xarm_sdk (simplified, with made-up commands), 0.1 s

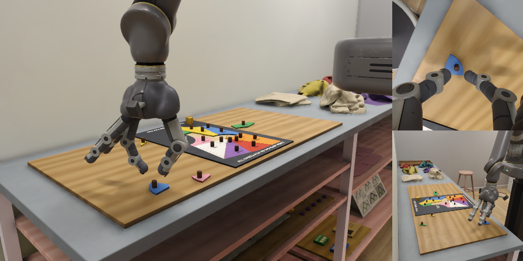R 421 356 68, 4 2 -100, 79 61 4, 22, tips 0 -24 176, 30 125 157, 0 22 178, -30 125 157. Base. Camera -153 670 315, 77 -58 -26, -60 -80 -3
arm.set_servo_cartesian([421.2, 356.2, 68.1, 177.6, 0.2, 127.8])
arm.set_gripper_position(124)
arm.move_thumb(0.0, -23.7, 175.8)
arm.move_index(30.3, 124.9, 156.8)
arm.move_middle(0.0, 21.7, 178.3)
arm.move_ring(-30.3, 124.6, 156.9)
base.move(0.0, 0.0, 0.0)

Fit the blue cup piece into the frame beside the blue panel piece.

arm.set_servo_cartesian([421.3, 356.4, 63.0, 177.5, 0.1, 127.7])
arm.set_gripper_position(127)
arm.move_thumb(0.0, -24.5, 175.8)
arm.move_index(30.3, 124.9, 156.6)
arm.move_middle(0.0, 22.0, 178.3)
arm.move_ring(-30.3, 124.6, 157.5)
